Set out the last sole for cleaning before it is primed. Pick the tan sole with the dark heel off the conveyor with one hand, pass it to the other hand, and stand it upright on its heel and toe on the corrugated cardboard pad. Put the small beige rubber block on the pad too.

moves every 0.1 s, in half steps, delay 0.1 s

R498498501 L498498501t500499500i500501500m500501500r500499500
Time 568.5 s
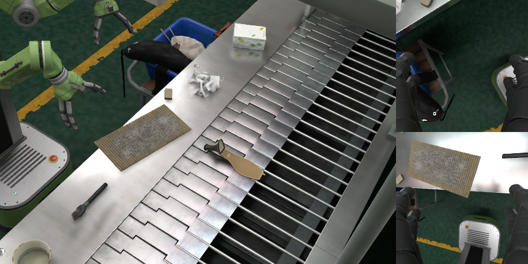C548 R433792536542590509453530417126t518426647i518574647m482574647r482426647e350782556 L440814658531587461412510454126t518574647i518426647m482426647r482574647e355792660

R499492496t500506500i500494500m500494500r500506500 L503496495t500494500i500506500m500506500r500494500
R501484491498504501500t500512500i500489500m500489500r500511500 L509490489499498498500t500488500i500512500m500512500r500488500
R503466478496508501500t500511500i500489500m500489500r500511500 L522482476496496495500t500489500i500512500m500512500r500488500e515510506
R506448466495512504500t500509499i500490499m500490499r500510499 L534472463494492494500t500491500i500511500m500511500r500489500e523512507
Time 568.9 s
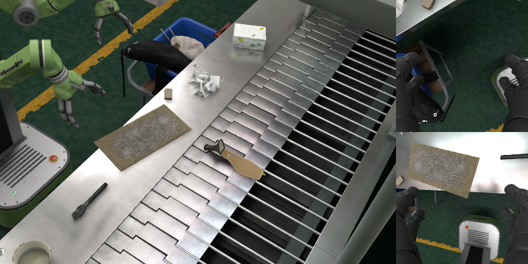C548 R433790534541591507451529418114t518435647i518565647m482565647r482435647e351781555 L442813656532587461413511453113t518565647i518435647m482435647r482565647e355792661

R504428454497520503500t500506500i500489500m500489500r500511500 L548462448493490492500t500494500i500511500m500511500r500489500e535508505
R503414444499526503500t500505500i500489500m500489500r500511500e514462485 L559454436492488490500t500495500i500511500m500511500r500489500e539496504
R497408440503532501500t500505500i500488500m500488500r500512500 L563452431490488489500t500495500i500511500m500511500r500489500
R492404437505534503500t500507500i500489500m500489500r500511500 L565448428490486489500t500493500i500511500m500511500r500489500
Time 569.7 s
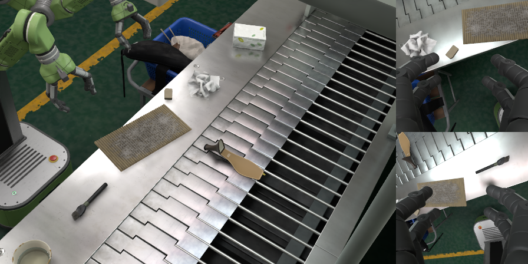C548 R432756510538592494421529446072t518453647i518541647m482541647r482459647e359753544 L467795630548577458423514438068t518546647i518462647m482462647r482538647e372791660

R486412444506536498500t500498500i500497500m500497500r500503500 L567448429487488487500t500492500
R487422449506530498500t500504500i500488499m500488499r500512499e485402488 L567448427487488487500t500499499i500505499m500505499r500495499e563490473
R490442463503524497500t500501500i500499500m500499500r500501500 L565450430487488487500t500495499i500511498m500511498r500489498
R492458477501516497500t500508499i500493499m500493499r500507499 L565448430487488487500t500499500i500501500m500501500r500499500
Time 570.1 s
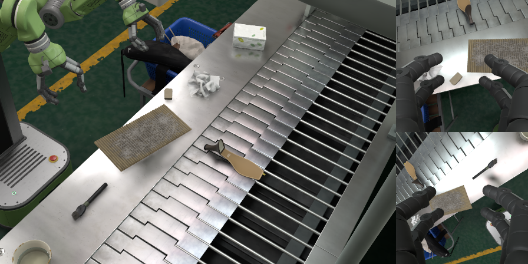C548 R430738499537592490411532468060t518458647i518534646m482534646r482466646e359733539 L482784614558569456430514430056t518539646i518466646m482466646r482534646e384789656

R494480489502508499500t500503500i500505500m500505500r500495500 L565450430486488490500t500492499i500506499m500506499r500494499
R496488495i500504500m500504500r500496500e501488497 L567448429486490490500t500499500i500494501m500494501r500506501
Re498496501 L567450429485490488500
L567448429485490488500t500502501
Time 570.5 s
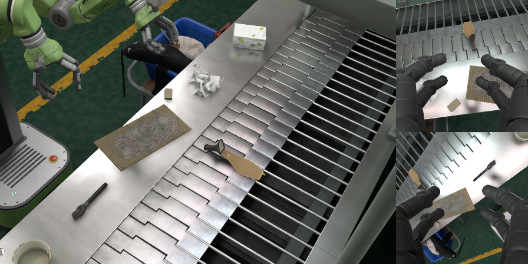C548 R429734496537592489410533473058t518462647i518537646m482537646r482463646e358726538 L496774599565561455436512424049t518534646i518469646m482469646r482531646e396783648

L565448430485490488500i500498500m500498500r500502500
L566448432485490488500
L566450432485490488500
L568450431485490488500
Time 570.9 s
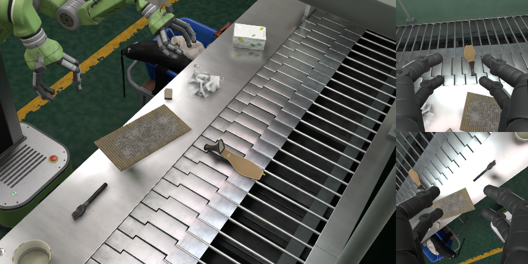C548 R429735496537592489410533473060t518462647i518538646m482538646r482462646e357725538 L511763584573551454443508418054t518535647i518465647m482465647r482535647e406776640

L567450429485490488500
L565450430484492489500
L561452438486492490500
L554460446488494489500
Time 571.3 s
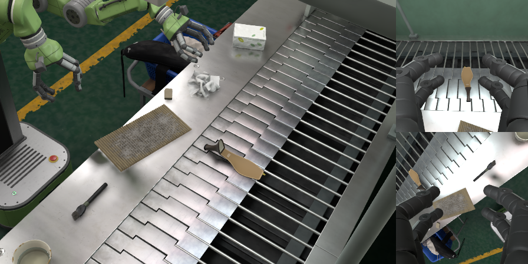C548 R429735496537592489410533473060t518462647i518538646m482538646r482462646e357726538 L525753569579541454448503415054t518535647i518465647m482465647r482535647e415766631

L539468460489496493500
L523480475492498494500
L511488490
L504498499499498498500
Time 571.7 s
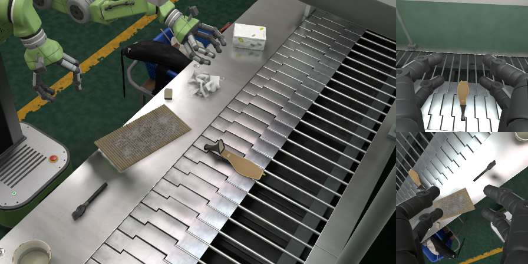C548 R429735496537592489410533473060t518462647i518538646m482538646r482462646e357726538 L533747561581535454450500413054t518535647i518465647m482465647r482535647e420757625

hold
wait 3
L497498503
R495498504
L497496505
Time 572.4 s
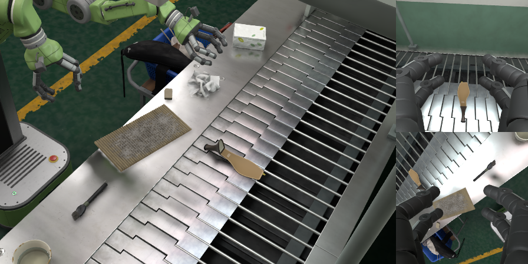C548 R429735496537592489410533473060t518462647i518538646m482538646r482462646e357725538 L534747561582534454451500413054t518535647i518465647m482465647r482535647e420757625

hold
L497498503
hold
hold
R496502501 L496502501
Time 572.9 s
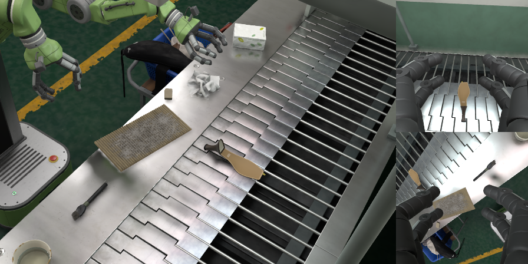C548 R429735496537592489410533473060t518462647i518538646m482538646r482462646e357726539 L533747561582534454451500413054t518535647i518465647m482465647r482535647e420757625

R496510501e504512499 L496508501e504510499
R496518501e504520499 L496516501e504520499
R497524503e504528499 L498524501e504526499
R497530503e504534499 L498530501e504528499
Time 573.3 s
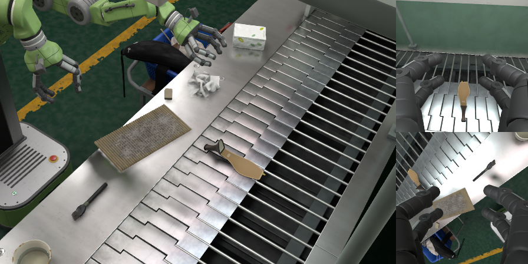C548 R429737496537592489410533473060t518462647i518538646m482538646r482462646e357728539 L533749561582534454451500413054t518535647i518465647m482465647r482535647e420759625

R496538501e504540499 L499540503e502536499
R498544501e504546499 L497544503e502542499
R496550501e504552499 L497550503e502548499
R497556503e504558499 L496556501e502550499
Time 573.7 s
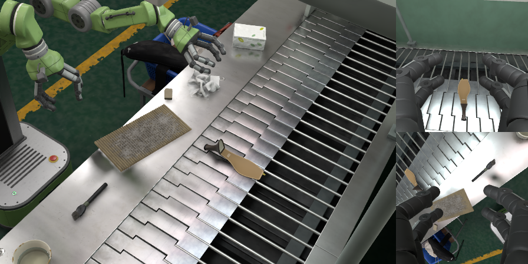C548 R429745496537592489410533473060t518462647i518538646m482538646r482462646e357736539 L533757561582534454451500413054t518535647i518465647m482465647r482535647e420767625

R496552501e504554499 L498554501e502548499
R498548501e504550499 L498548501e502546499
R498544501e504546499 L498540501e504542499
R497546503e504548499 L496544501e502544499
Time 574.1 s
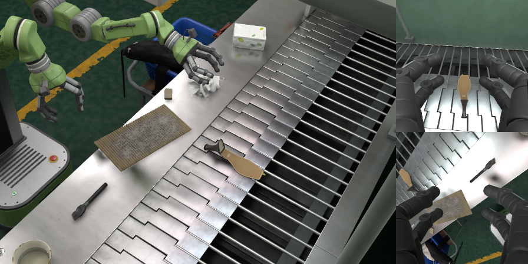C548 R429756496537592489410533473060t518462647i518538646m482538646r482462646e357747539 L533769561582534454451500413054t518535647i518465647m482465647r482535647e420778625

R497546503e504548499 L496544501e502544499
R497546503e504548499 L497544503e502544499
R496544501e504548499 L499542503e504542499
R496546501e504548499 L499544503e502544499
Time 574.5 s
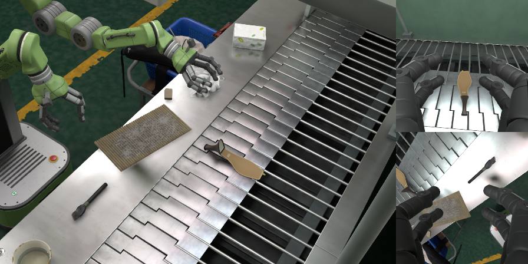C548 R429766496537592489410533473060t518462647i518538646m482538646r482462646e357757539 L533778561582534454451500413054t518535647i518465647m482465647r482535647e420788625

R498542501e504546499 L498544501e502542499
R499540503e504542499 L496540501e502540499
R497538503e504542499 L496538501e502538499
R496540501e504542499 L496538501e502538499
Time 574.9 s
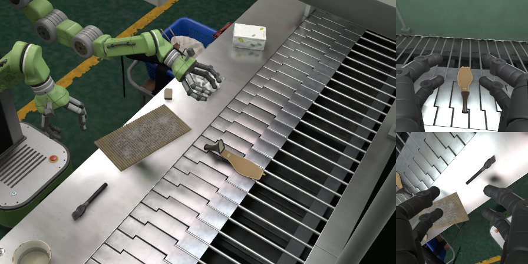C548 R429775496537592489410533473060t518462647i518538646m482538646r482462646e357766539 L533788561582534454451500413054t518535647i518465647m482465647r482535647e420797625

R496538501e504542499 L498538501e504538499
R498542501e504544499 L498542501e504540499
R498542501e504544499 L498542501e502540499
R498538501e504540499 L499536503e502538499
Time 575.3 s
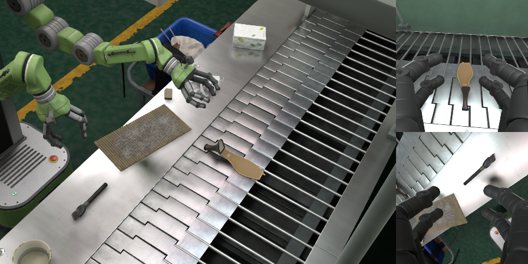C548 R429784496537592489410533473060t518462647i518538646m482538646r482462646e357775539 L533796561582534454451500413054t518535647i518465647m482465647r482535647e420806625

R497538503e502542499 L497538503e502538499
R497536503e502540499 L497536503e502536499
R496536501e504538499 L498536501e502536499
R498538501e504540499 L498536501e504536499
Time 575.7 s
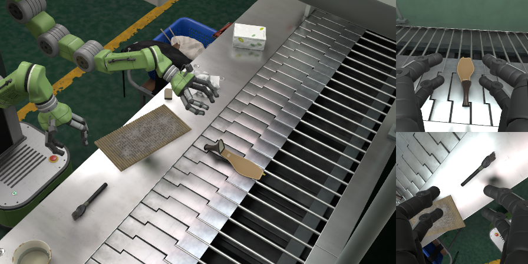C548 R429792497537592489410533473060t518462647i518538646m482538646r482462646e357783539 L533805561582534454451500413054t518535647i518465647m482465647r482535647e420814625

R498540501e504542499 L498540501e502538499
R499538503e504540499 L498538501e502536499
R497534503e502538499 L498532501e502534499
R496536501e502538499 L496534501e502536499
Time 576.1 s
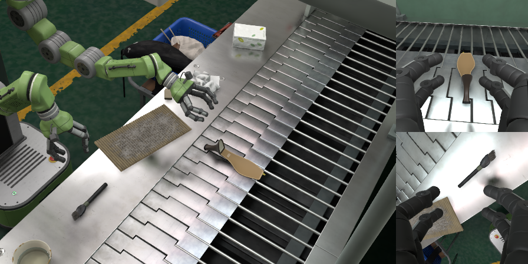C548 R429801496537592489410533473060t518462647i518538646m482538646r482462646e357791539 L533813561582534454451500413054t518535647i518465647m482465647r482535647e420822625

R496534501e504538499 L496534501e502536499
R498536501e504538499 L498536501e502536499
R498536501e504540499 L499536503e502536499
R498536501e504540499 L499536503e502536499
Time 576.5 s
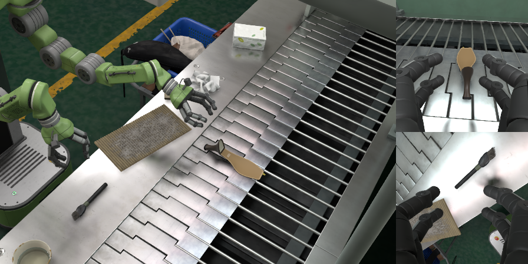C548 R429808496537592489410533473060t518462647i518538646m482538646r482462646e357799539 L533821561582534454451500413054t518535647i518465647m482465647r482535647e420830625

R499536503e502538499 L499536503e502536499
R499536503e502538499 L498534501e502534499
R496536501e502538499 L496536501e502534499
R496532501e502536499 L496534501e502532499
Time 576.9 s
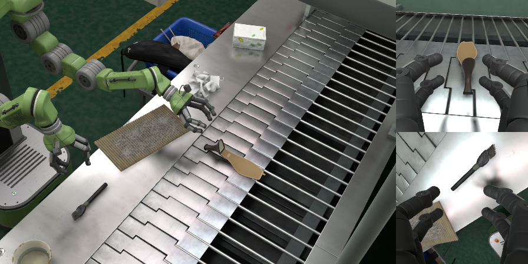C548 R429816497537592489410533473060t518462647i518538646m482538646r482462646e357807539 L533828561582534454451500413054t518535647i518465647m482465647r482535647e420838625

R498530501e504534499 L498530501e502530499
R499526503e504530499 L498524501e504528499
R498520501e504524499 L498520501e505526496
R496512501e504516499 L498512501e503516497
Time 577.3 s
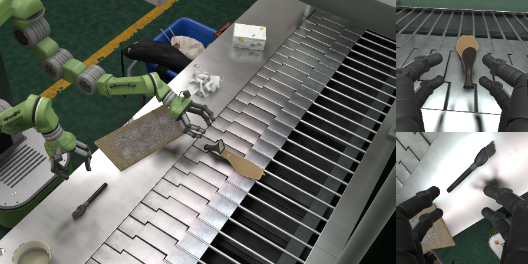C548 R429823496537592489410533473060t518462647i518538646m482538646r482462646e357814538 L533835561582534454451500413054t518535647i518465647m482465647r482535647e420845625

Re502508499
Re504504499 Le502498499
hold
hold
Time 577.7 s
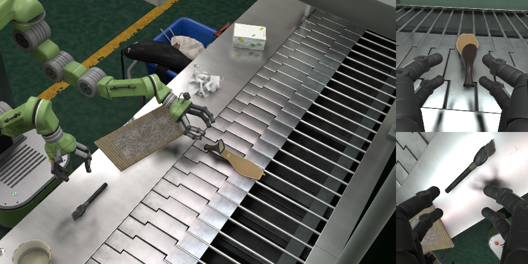C548 R429824497537592489410533473060t518462647i518538646m482538646r482462646e357816538 L533837561582534454451500413054t518535647i518465647m482465647r482535647e421847625

L499500503
L498500501t500498500i500502500m500502500r500498500
L501504497t500495499i500506499m500506499r500494499
L507510489501500502500t500498500i500502500m500502500r500498500
L516520478
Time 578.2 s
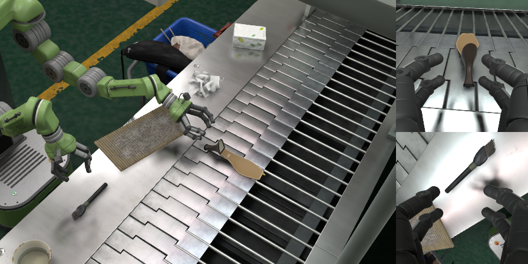C548 R429824496537592489410533473060t518462647i518538646m482538646r482462646e357816538 L534837561582534454451500413050t518533647i518467646m482467646r482533646e421847624

L522528470501502504500
L527532466i500499500m500499500r500501500
L528528470501500502500
L527522474
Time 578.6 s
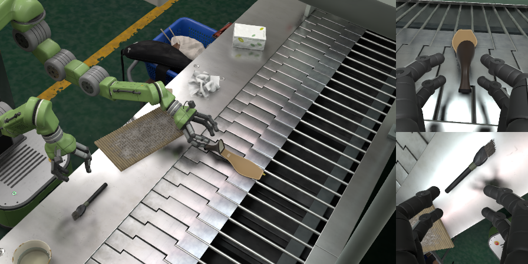C548 R429825496537592489410533473060t518462647i518538646m482538646r482462646e357816538 L538843555581537454450500413049t518533647i518468646m482468646r482532646e424841622

L525514481
L519508487
L511506494
hold
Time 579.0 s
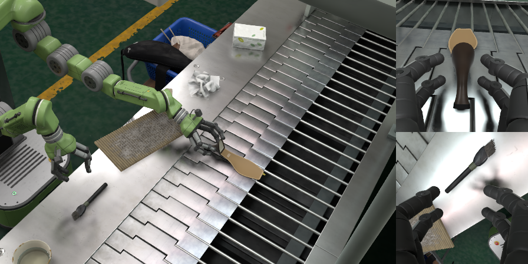C548 R429825496537592489410533473060t518462647i518538646m482538646r482462646e357816538 L544847550581537454451500413049t518533647i518467646m482467646r482533646e427831619

hold
hold
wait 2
L492496503
hold
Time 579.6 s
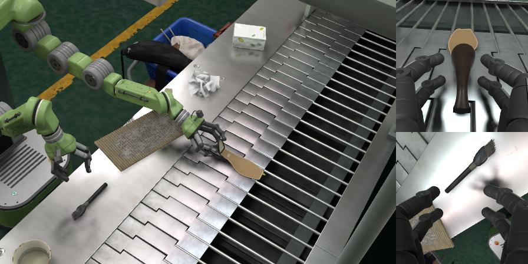C548 R429825496537592489410533473060t518462647i518538646m482538646r482462646e357816538 L545847550581537454451500413049t518533647i518467646m482467646r482533646e428829618

hold
hold
Lt500497500i500503500m500503500r500497500
L497496503t500495500i500505500m500505500r500495500
L495494504t500495500
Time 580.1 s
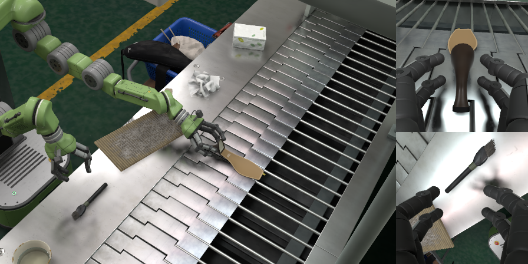C548 R429825496537592489410533473060t518462647i518538646m482538646r482462646e357816538 L545847550581537454451500413047t518531647i518468646m482468646r482532646e428830618

Lt500494500i500505500m500505500r500495500
L494496502t500494500i500505500m500505500r500495500
Lt500494500i500505500m500505500r500495500
Lt500494500i500505500m500505500r500495500
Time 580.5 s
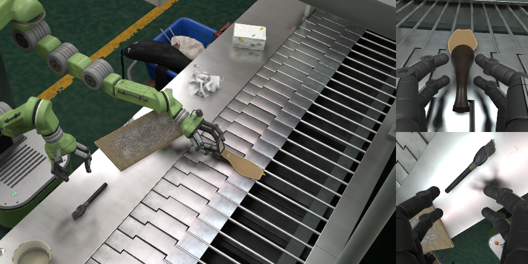C548 R429825496537592489410533473060t518462647i518538646m482538646r482462646e357816538 L544846550581537454451500413033t518524647i518475646m482475646r482525646e427830618

Lt500494500i500505500m500505500r500495500
Lt500494500i500505500m500505500r500495500
Lt500500499i500501500m500505500r500495500
Lt500501499i500500499m500505500r500495500
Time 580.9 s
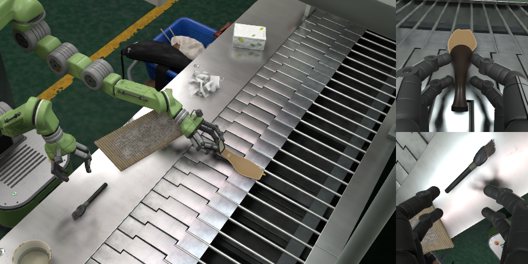C548 R429825496537592489410533473060t518462647i518538646m482538646r482462646e357816538 L544846550581537454451500413024t518518647i518478647m482480646r482520646e427830618

Lm500505500r500495500
Lm500505500r500495500
Li500499500m500500499r500495500
Lt500496499i500506499m500507498r500494498
L495496504t500490497i500514496m500514494r500486494
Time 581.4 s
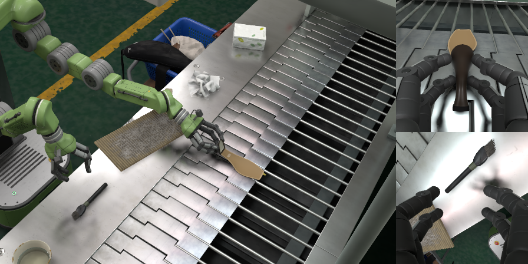C548 R429825496537592489410533473060t518462647i518538646m482538646r482462646e357816538 L544846550581537454451500413026t518520646i518478646m482484647r482515647e427830618

L493492504t500487495i500519493m500521491r500481491
L492486507r500481491
L486476509i500515494
L480464511500502500500
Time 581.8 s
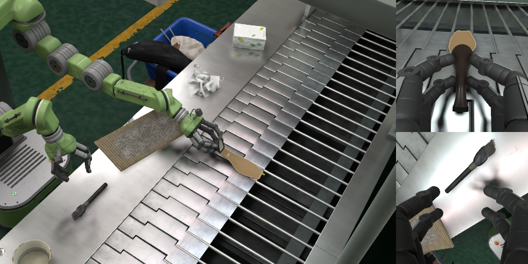C548 R429825496537592489410533473060t518462647i518538646m482538646r482462646e357816538 L544845550581537454451500413017t518516645i518483645m482485646r482513646e427831619

L475460513500506500500i500513495r500483492
L469460514500510500500
L461466515500518500500
L453474518501526497500
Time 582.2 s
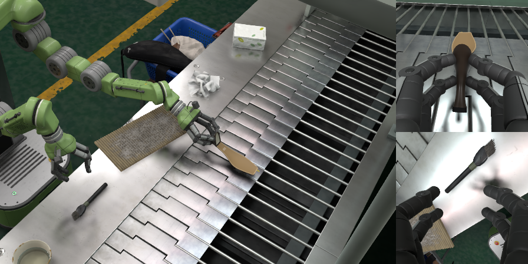C548 R429825496537592489410533473060t518462647i518538646m482538646r482462646e357816538 L539838552579537451448500415015t518515645i518484645m482486646r482512645e425835621

L449482519498534494500
R499498504 L449486517497536492500r500484493
R505498509500502500500 L447488518495538491500
R511496520504506499500 L446488516494538489500
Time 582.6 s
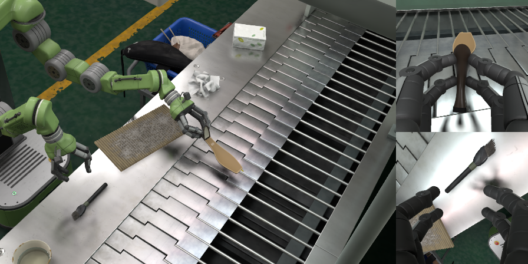C548 R429825497537592489410533473060t518462647i518538646m482538646r482462646e357816538 L529834555568535436431502428013t518515645i518485644m482487645r482512645e423843628

R520492534508508499500 L447490518494538489500
R531490549512512498500 L447490518497538491500
R542490564516514499500 L449490517497538492500
R547488573518518498500 L449492517497538492500
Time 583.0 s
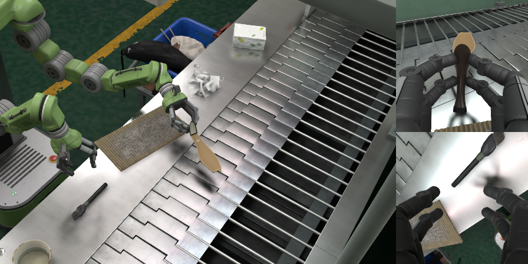C548 R433823503537593492408535480060t518462647i518538646m482538646r482462646e360814541 L518832558551529419415505448013t518515645i518485644m482487645r482512645e422850635

R549486577519518500500 L448492515497538492500
R549486577519518500500 L446492516497540491500
R549486577521518499500 L448492515495540491500
R550488576521518499500 L448494515495538491500
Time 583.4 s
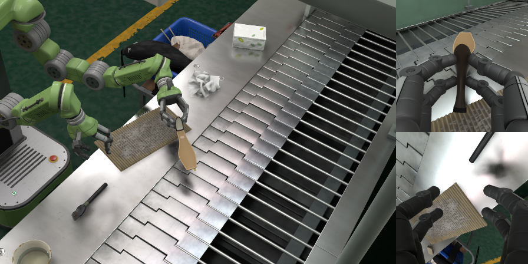C548 R444821519536593500407536496060t518462647i518538646m482538646r482462646e367811546 L507830561530525408405510472013t518514645i518485644m482487645r482512645e423851640

R550488576519518500500 L448494515495538491500
R549486577519518500500 L447496513497538491500
R549486577519518500500 L447496513499538492500
R548488575520518502500 L447496513499538492500
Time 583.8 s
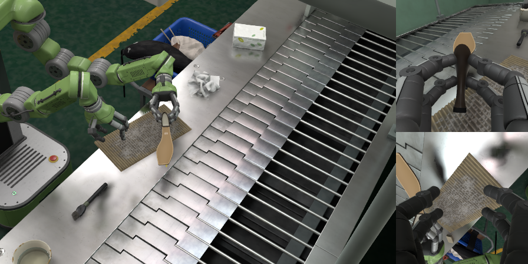C548 R455819535536593508407534514060t518462647i518538646m482538646r482462646e376808551 L496830564506521402401517497013t518514645i518485644m482487645r482512645e424850643

R545490572520518502500e516456528 L447498513497538492500e511488503
R541492567517516501500 L449498513494538494500
R533496554515514499500 L453496511492534494500
R525502538511510501500 L461496509492528494500
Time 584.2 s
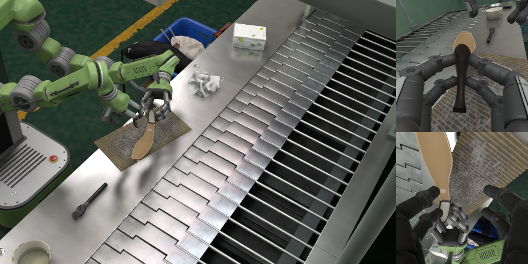C548 R466817550535592516409529530060t518462647i518538646m482538646r482462646e380800557 L484829567482519404405522522013t518514645i518485644m482487645r482512645e427848644

R514506523508506499500 L470500506492520496500
R503508509 L480498504495514497500
R499506503 L490498501r500485494
hold
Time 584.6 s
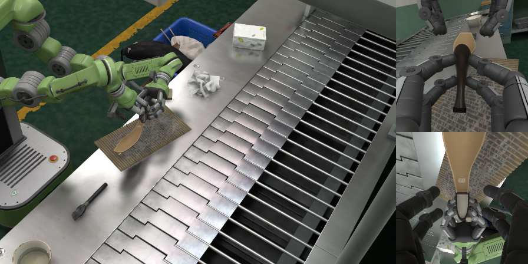C548 R470818556535591519411527536060t518462647i518538646m482538646r482462646e382799559 L478829569468515407410527535013t518514645i518485644m482487645r482512645e428847644

hold
L496498501
hold
hold
R493500498 L497498497
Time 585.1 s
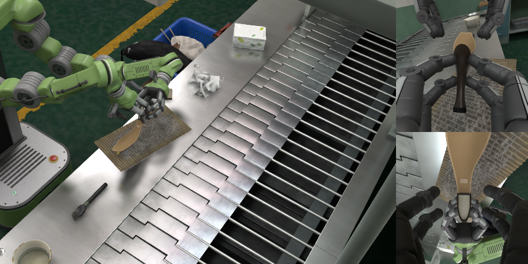C548 R470818556536591520411527536060t518462647i518538646m482538646r482462646e382799559 L478829569467515407411527536013t518514645i518485644m482487645r482512645e428847644

R491500497
hold
L497498499
hold
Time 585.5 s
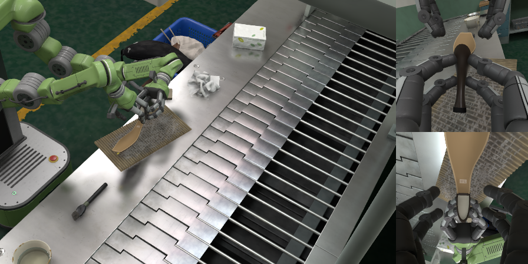C548 R470818556536591519411527536060t518462647i518538646m482538646r482462646e382800559 L478829568467515407411527536013t518514645i518485644m482487645r482512645e428847644

hold
R497506503502502499500t500505500i500495500m500495500r500505500
R501516504506502500500t500504499i500494499m500494499r500506499
R506530506510504499500t500502500i500498500m500498500r500502500
R509540510510504499500t500502500i500497500m500497500r500503500
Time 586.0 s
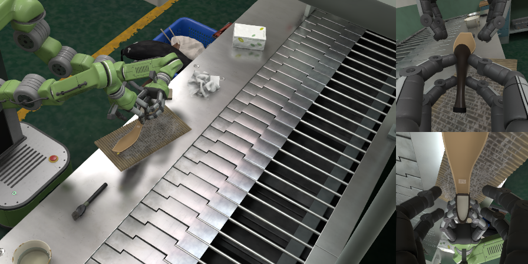C548 R470820556536591521411527537053t518466647i518535646m482535646r482465646e382801559 L478829568467515407411527536013t518514645i518485644m482487645r482512645e428847644

R510544511508504499500t500508499i500490499m500490499r500510499 Lm500518492
R510538511t500503500i500496500m500496500r500504500
R507526508t500499500i500502500m500502500r500498500
R502516506502500499500i500505501m500505501r500495501
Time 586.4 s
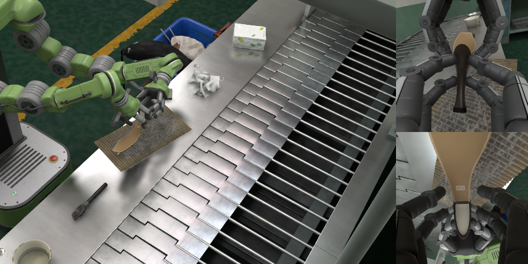C548 R473828558537590525412525541041t518471646i518528646m482528646r482472646e384809559 L478829568467515407411527536013t518514645i518485644m482487645r482512645e428847644

R499506503
Rt500499500
hold
hold
hold
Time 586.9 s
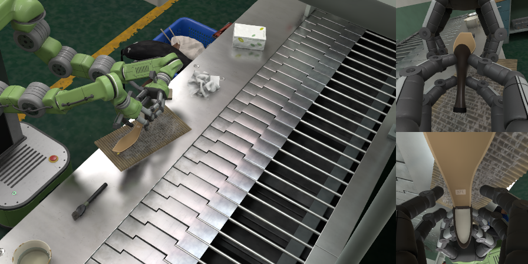C548 R474831559537589526412524541049t518467646i518533647m482533647r482467647e384810559 L478829568467515407411527536013t518514645i518486644m482487645r482512645e428847644

Rt500508500i500495500m500495500r500505500
Rt500507500m500497501r500503501
Rt500507500i500495500m500497501r500503501
Rt500507500i500495500m500497501r500503501
Ri500495500m500496501r500504501
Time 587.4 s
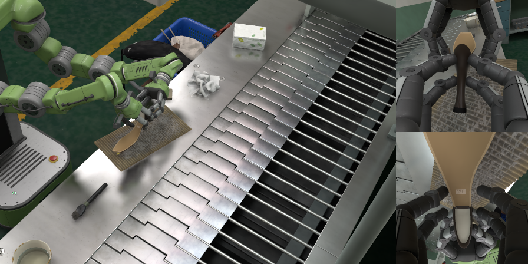C548 R474831559537589526412524541036t518475646i518528647m482529648r482471648e384810559 L478829568467515407411527536013t518514645i518486644m482487645r482512645e428847644

Ri500495500m500496500r500504500
Rt500504500i500495500m500495500r500505500
Rt500506500i500496500m500495500r500505500
Rt500506500m500495500r500505500
